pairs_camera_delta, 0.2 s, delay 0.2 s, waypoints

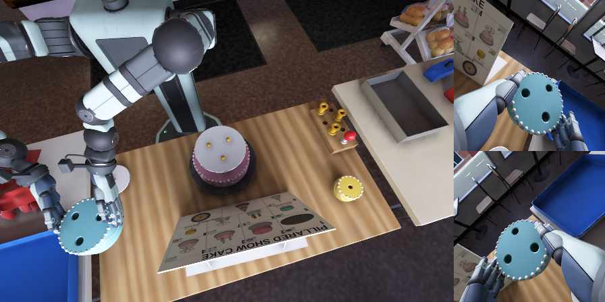R -383 149 543, 93 32 21, -37 88 30, 28, tips 46 87 63, 23 124 76, 4 132 81, -15 124 79. L -359 148 537, -75 64 17, -65 -69 -31, 24, tips 46 -87 63, 23 -120 82, 4 -128 86, -15 -121 82. Base. Camera 799, -5 -40 -91

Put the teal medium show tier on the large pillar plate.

R: position x=+9 y=-3 z=-2 rotation rx=-0.3 ry=+0.7 rz=-2.4 grip=-16 thumb thumb_x=+0 thumb_y=+0 thumb_z=+0 index index_x=+1 index_y=-8 index_z=+10 middle middle_x=+0 middle_y=-13 middle_z=+13 ring ring_x=+2 ring_y=-7 ring_z=+9 | L: position x=-11 y=+0 z=-1 rotation rx=-0.2 ry=-1.1 rz=+2.2 grip=-15 thumb thumb_x=+0 thumb_y=+0 thumb_z=+0 index index_x=+1 index_y=+6 index_z=+6 middle middle_x=+0 middle_y=+6 middle_z=+7 ring ring_x=+0 ring_y=+6 ring_z=+6 | base forward=-24 left=+21 turn_left=+1.6
